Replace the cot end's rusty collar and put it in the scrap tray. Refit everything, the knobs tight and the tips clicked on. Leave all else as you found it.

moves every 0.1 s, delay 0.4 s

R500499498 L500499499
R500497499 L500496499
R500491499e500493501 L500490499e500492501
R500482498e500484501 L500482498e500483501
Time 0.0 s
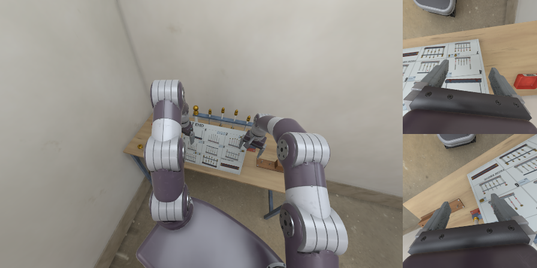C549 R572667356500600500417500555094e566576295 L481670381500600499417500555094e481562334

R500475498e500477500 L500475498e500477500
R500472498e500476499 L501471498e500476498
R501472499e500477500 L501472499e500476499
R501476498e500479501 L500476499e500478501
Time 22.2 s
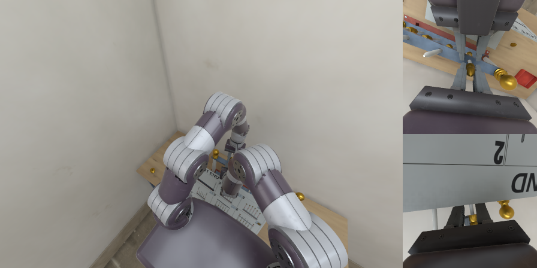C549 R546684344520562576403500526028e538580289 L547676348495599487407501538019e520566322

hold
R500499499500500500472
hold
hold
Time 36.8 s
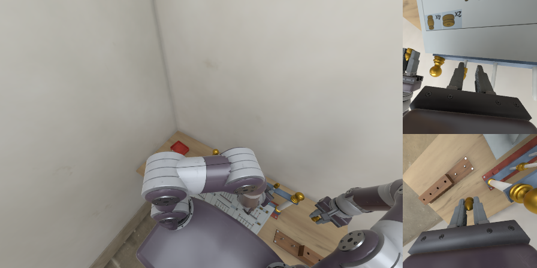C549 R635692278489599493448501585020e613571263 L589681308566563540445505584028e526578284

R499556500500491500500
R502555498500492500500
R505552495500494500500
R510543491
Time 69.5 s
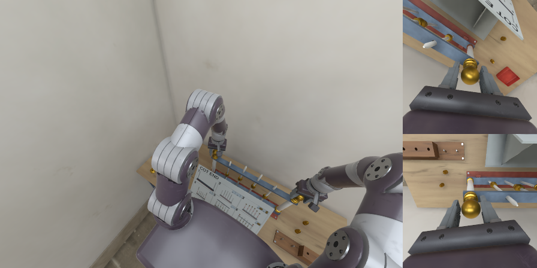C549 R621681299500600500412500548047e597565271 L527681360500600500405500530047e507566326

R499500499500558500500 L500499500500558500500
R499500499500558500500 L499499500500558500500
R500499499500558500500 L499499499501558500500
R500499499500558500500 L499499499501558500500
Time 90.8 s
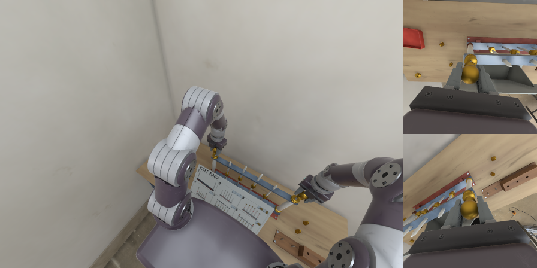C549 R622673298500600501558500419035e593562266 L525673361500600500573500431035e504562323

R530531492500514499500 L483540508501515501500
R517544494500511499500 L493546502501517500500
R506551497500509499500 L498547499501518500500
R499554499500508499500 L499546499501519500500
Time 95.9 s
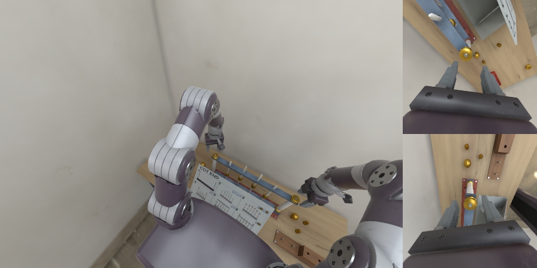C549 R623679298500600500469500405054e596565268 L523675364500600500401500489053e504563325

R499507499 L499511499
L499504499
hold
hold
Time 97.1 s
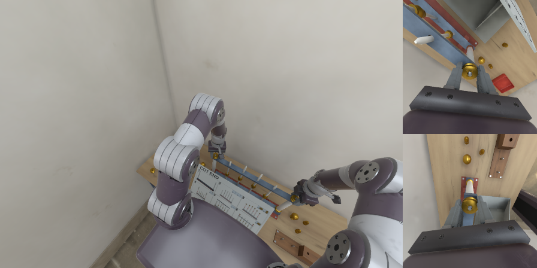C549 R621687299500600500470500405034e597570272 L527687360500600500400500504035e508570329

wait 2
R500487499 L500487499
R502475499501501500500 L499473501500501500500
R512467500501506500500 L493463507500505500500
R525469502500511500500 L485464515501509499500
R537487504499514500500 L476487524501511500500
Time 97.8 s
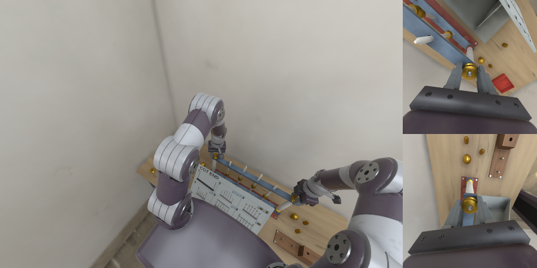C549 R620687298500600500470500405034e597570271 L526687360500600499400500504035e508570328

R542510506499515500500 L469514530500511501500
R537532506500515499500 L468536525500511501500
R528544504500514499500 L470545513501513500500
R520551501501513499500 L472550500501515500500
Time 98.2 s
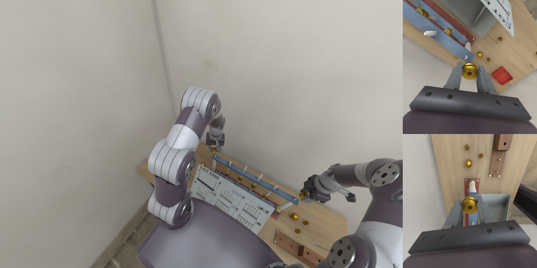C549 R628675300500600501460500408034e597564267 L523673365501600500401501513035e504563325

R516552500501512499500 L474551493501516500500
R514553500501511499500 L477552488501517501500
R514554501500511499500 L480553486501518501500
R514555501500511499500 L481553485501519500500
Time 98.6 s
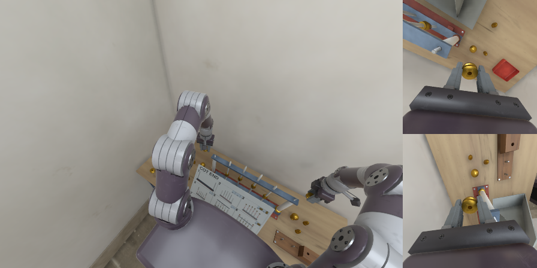C549 R642689301499600499442499419034e607576270 L510689372501600499405501530035e498572334

R513555501501511499500 L481553485501519500500
R513554501501510499500 L482554486500518500500
R512553501501510499500 L485554487500518500500
R509547501501509499500 L490548491501517500500
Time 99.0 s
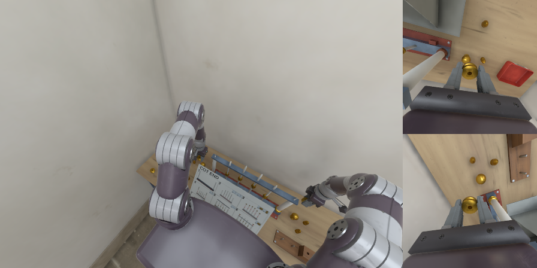C549 R648711302499600500429499429034e616596274 L502711369500600500415500553035e495587343

R505540500500507499500 L494541494501515500500
R502528499500504499500 L498529496501509500500
R500519499 L499519497
R499511500 L499511498
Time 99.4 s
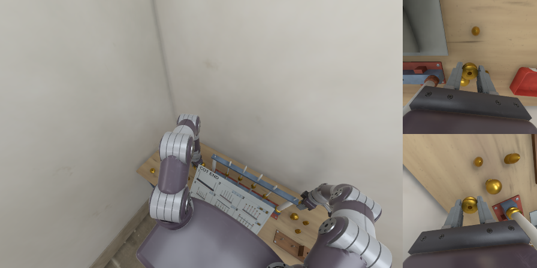C549 R654734302499600500419499441034e620619275 L495733364500600499432501573035e492606348

R499508499501500500524 L499508499500500500523
R499504499 L500504499
hold
hold
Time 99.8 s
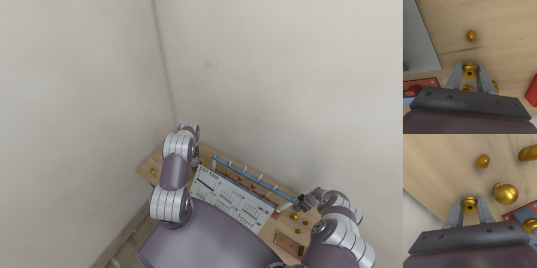C549 R655745303500600500417500445034e619634274 L494745363500600500440500580035e491618348

hold
hold
R499489499 L499488499
R499477499500500500494 L499477500501501500500
R500466500500501499500 L500472506507503499500
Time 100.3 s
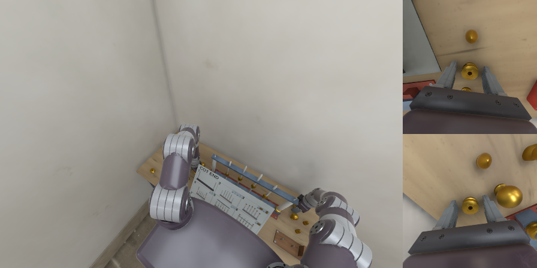C549 R655747303500600501417500445058e619637274 L494746363500600500440500580058e491621349

R499460499500502500500 L500474510513505499492
R500455499500502500500 L500477517517507499500
R500453499499503501500 L499480522518507499500
R499452499499503501500 L499481525518507499500
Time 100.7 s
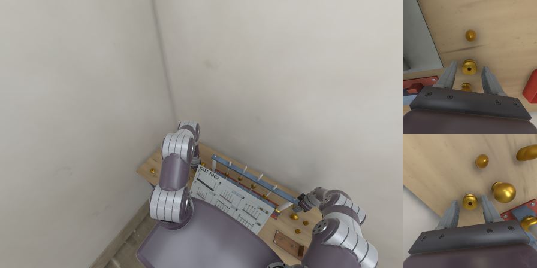C549 R655741303500600501416500445052e619632274 L494741364500600501441499581058e491616348

R499451499500503500500 L499481525518506500500
R499451499500503500500 L499481525518506501500
R500451499500503501500 L499480525518506501500
R499451499499503501500 L499480525518506502500
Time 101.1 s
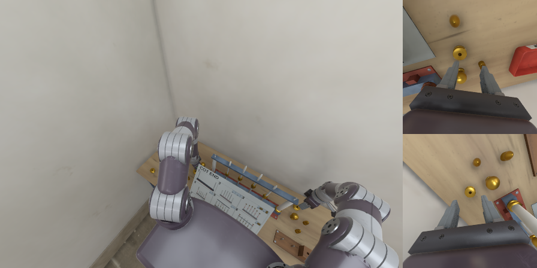C549 R655723303500600500414500448052e620614275 L495731372504597525448480583050e490608346

R499451499499503501500 L499480524518506502500
R496452501 L499480524518505502500
R493452502500502500500 L500480525517506501500
R487454503500501500500 L501477527515508498500
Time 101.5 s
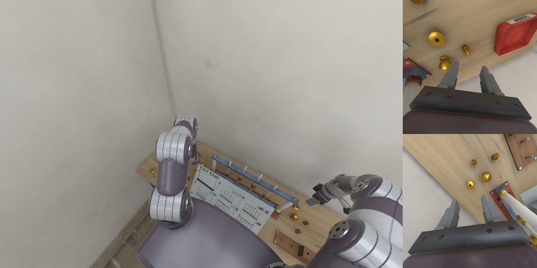C549 R655703303500600501412501452052e618597273 L495724383506587548456459580050e489605344

R481456505500499501500 L502474529512511494500
R475460507500497501500 L504474528507513491500
R469465509500496501500 L506476523502513490500
R464472511499495500500 L508477516498514489500
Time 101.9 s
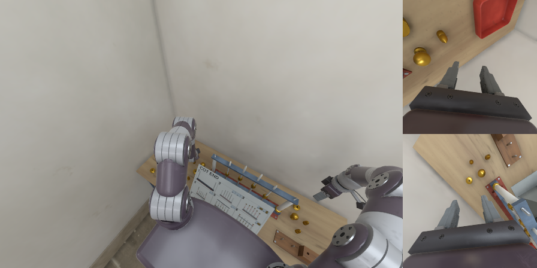C549 R653683303501600501411501454052e613582270 L495716393510573567464440571050e487605343

R461477512499494500500 L510477510495515489500
R458483512500493501500 L512479501492515490500
R456489513500492501500 L515481491491516492500
R455494513500491501500 L516486482491516493500
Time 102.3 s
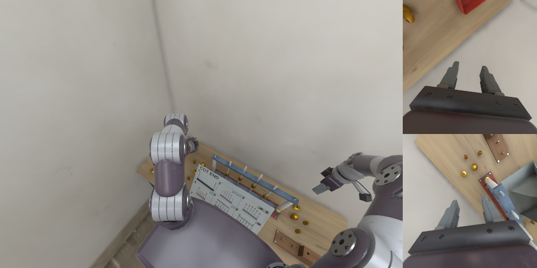C549 R642668307500600501413501451052e604569268 L497706404531565569468438572050e480602344

R454497513500491501500 L516490476491516493500
R454498514500490501500 L515495473490516494500
R454499514500490501500 L515497472490516495500
R454500514500490501500 L513498471489516496500
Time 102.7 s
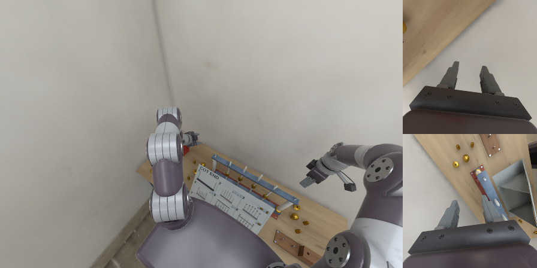C549 R625662313501600500419501442052e593562269 L503697404553566553479450584050e474596346

R454500513500489501500 L513499469488516497500
R455502513501489501500 L512500470489516498500
R456505513501490501500 L511500470489517499500
R459512512500491501500 L511500470489517500500
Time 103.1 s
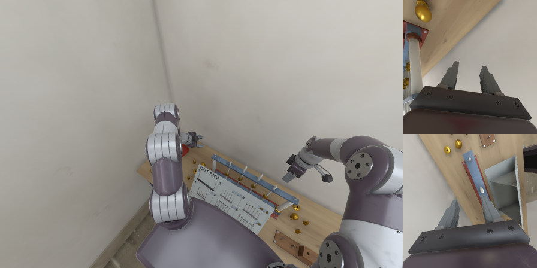C549 R606662319501600500427500431052e584559271 L509695393567567531495463593050e472593348

R464518511500492501500 L510500470489516501500
R472526508500494501500 L510500471489516503500
R479530506 L509500471489516504500
R487529503501499500500 L509500472490516504500
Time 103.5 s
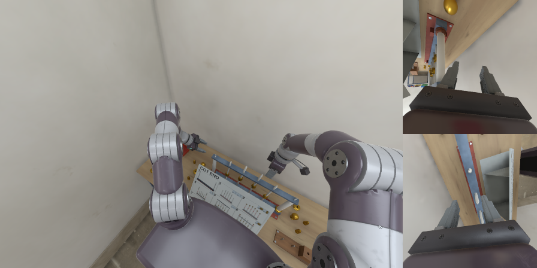C549 R588663325501600500438500421052e575559274 L513695382573569504516478596050e473593350

R494523500 L507500474492514504500
R498513499 L504499483495509503500
hold
L501499498500501500500
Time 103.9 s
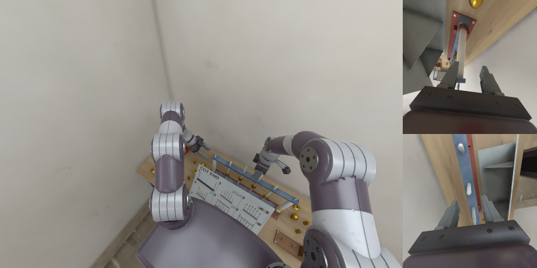C549 R577674328500600499444499417052e570565281 L517696370567570477538493592050e477593351

hold
hold
hold
hold
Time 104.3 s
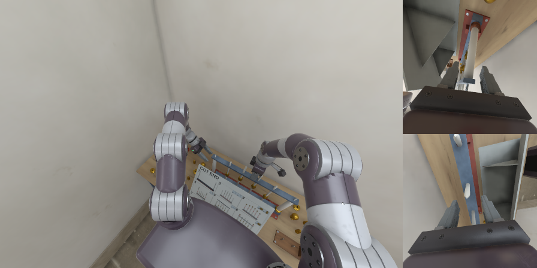C549 R576679329500600500444500417052e569569284 L518696365562571466548500588050e481594352

hold
hold
R501499498
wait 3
R500510499
R499521499
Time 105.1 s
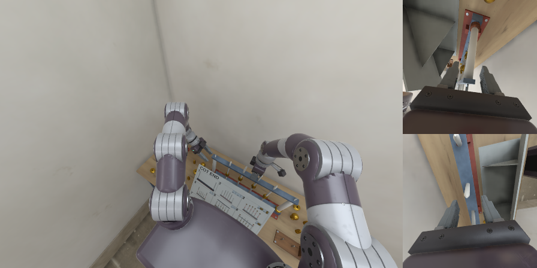C549 R576679329500600500444500417052e569569284 L518696365562571466548500588050e481594352

R499524499
R499519499500500501500 L501499499
R500513498
R500509498
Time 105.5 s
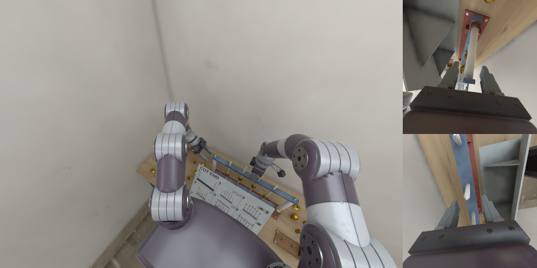C549 R576682329500600500444500417052e569569285 L518696365562571466548500588050e481594352

L500498498
R500501498
hold
R501499499500500500460
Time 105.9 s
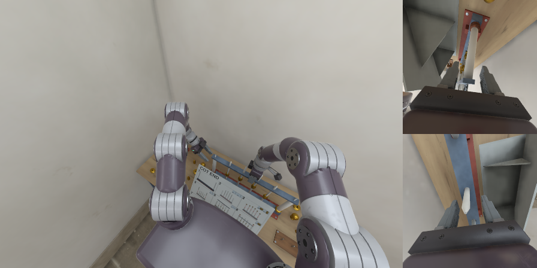C549 R576690329499600500444499417052e570575288 L518696365562571466548500588050e481594352

R501499499500500500460
R500499498500500500462
hold
hold
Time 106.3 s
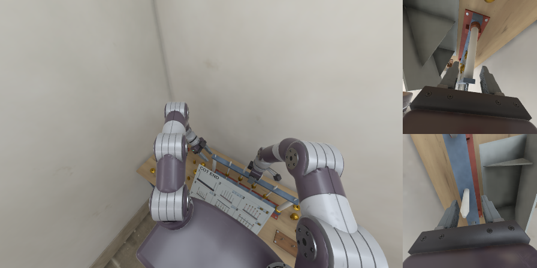C549 R576691329499600500444500417052e570576289 L518696365562571466548500588050e481594352

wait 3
R501490499
R501481499
R500473500
R500471499
R500471499
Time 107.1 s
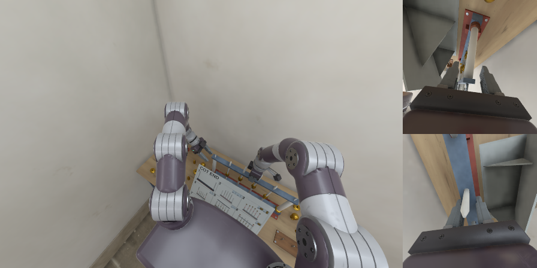C549 R576691329500600500444500417030e570576289 L518696365562571466548500588050e481594352

R500472499
R500473499
R501472499
R504466496
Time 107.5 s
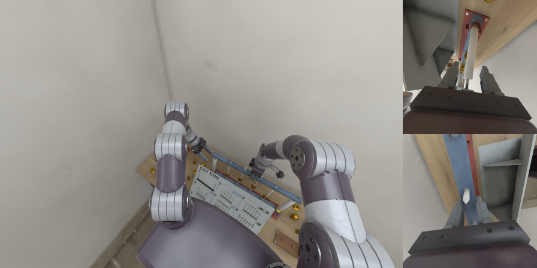C549 R576682328500600500444500417030e569570285 L518696365562571466548500588050e481594352

R510462492 L501500498
R524469483 L508503495
R537480475 L515507492
R544491470 L520510490
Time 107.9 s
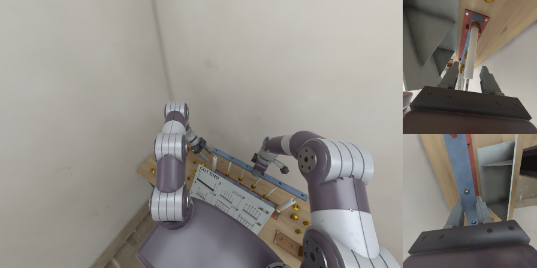C549 R576671328500600500444500417030e568564280 L518696365562571466548500588050e481594352

R546496469 L520512489
R544498470 L516511491
R541498472 L510507494
R533498476 L506505496
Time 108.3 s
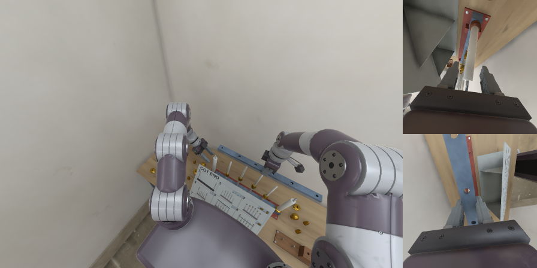C549 R585660323499600500445500417030e572556272 L522697363562571466548500588050e484595352

R524498482 L504504496
R513498489 L502502497
hold
hold
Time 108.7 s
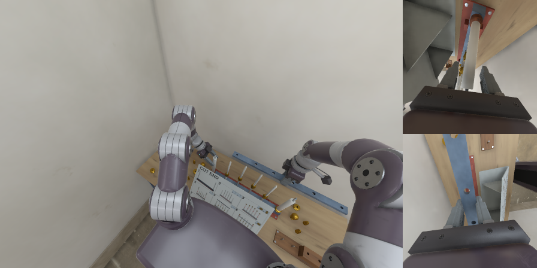C549 R602659311499600500445499417030e579554265 L527702360562571466548500588050e487598352

L500499499500500500460
L500499499500500500460
L500499498500500500467
L501499498
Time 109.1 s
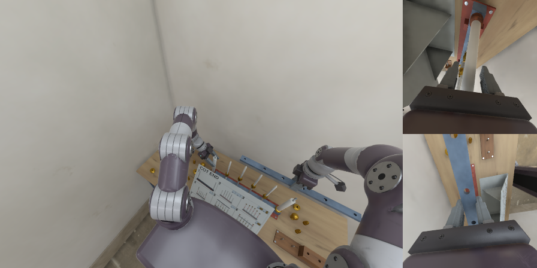C549 R609659306500600500444499417030e582554263 L529703360562571466548500588050e489599352

hold
hold
hold
L502491498
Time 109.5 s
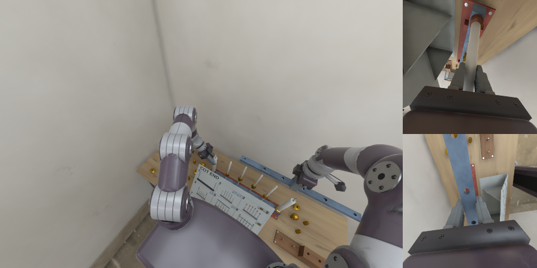C549 R609659306500600500444500417030e583554263 L529703360562571466548500588025e489599352

L502482498
L502470498
L502461498
L503445498
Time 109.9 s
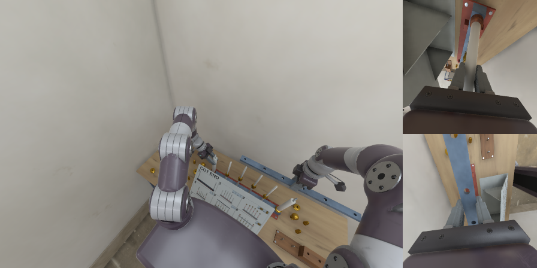C549 R609659306500600500444500417030e583554263 L529703360562571466548500588025e489599352

L503444497500500499500
L503445498
L503445498
L503445498
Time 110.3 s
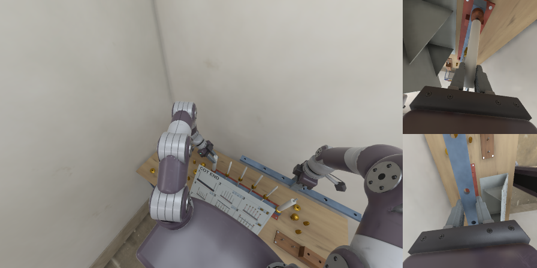C549 R609659306500600499444499417030e583554262 L529694359561571466548500588025e489590348

L502443498
L502444498
L502448500
L507469509
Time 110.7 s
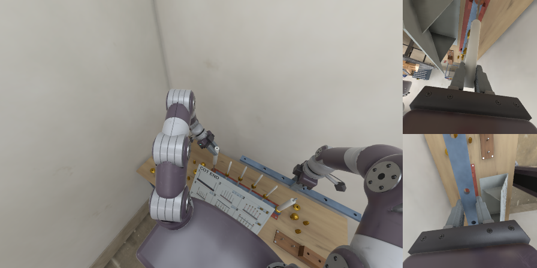C549 R609659306500600500444499417030e583554263 L529672360561572466548500588025e488573342

L511494518
L513520522
L513536523
L512544520
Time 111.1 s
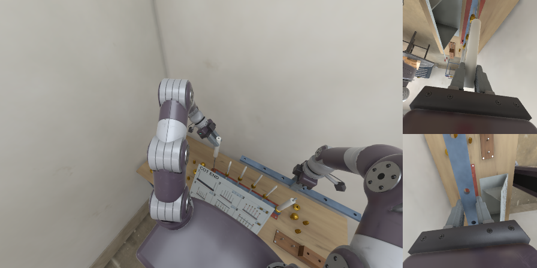C549 R609659306500600500444499417030e582554264 L529651360561571466548500588025e487560332

L510546517
L508547515
L508548514
L508548513
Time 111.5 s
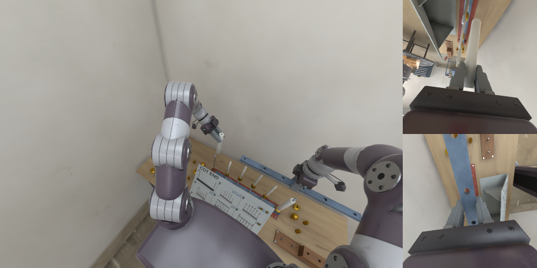C549 R609660306500600500444500417030e582554263 L534656368562571465549501587025e490568339

L508549513
L507549512
L506549510
L504549507
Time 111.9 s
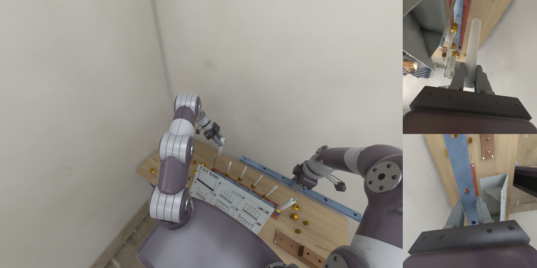C549 R609659306500600500444500417030e582554263 L538676375562570465549500587025e493585349

L502546504
L501538501
L500527500
L499517499
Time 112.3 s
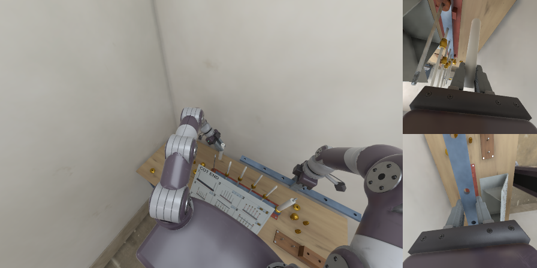C549 R609659306500600500444500417030e582554263 L542697380562570465549501587025e495605354

L499510499
L499507499
L500510499501500501525
hold
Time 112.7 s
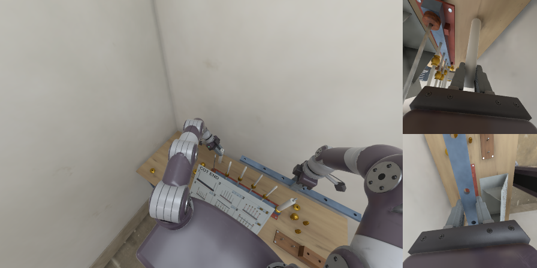C549 R609659306500600500444500417030e582554263 L543713382562571466548500588025e496622355

L501506500
R500497499
hold
hold
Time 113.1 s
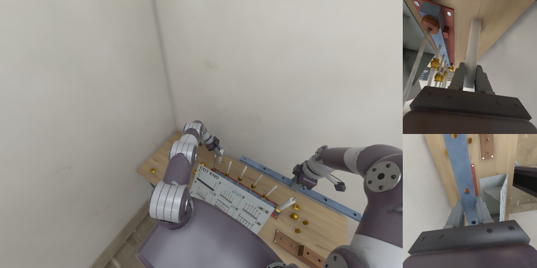C549 R609659307500600500444500417030e583554265 L542716383562570465548500587039e496626356

hold
hold
hold
hold
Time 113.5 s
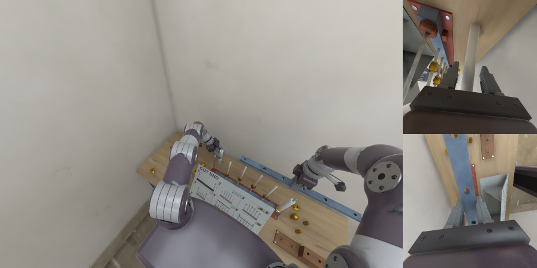C549 R609660306500600500444499417030e582554263 L542718382562571466548500588050e496627355

hold
hold
L493491502500500500506
L486484506
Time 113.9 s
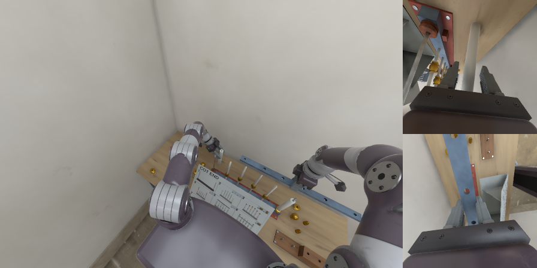C549 R609660306500600500444499417030e582554263 L542718382562571466548500588050e496627355

L476478509
L468479507
L461492499
L460508489
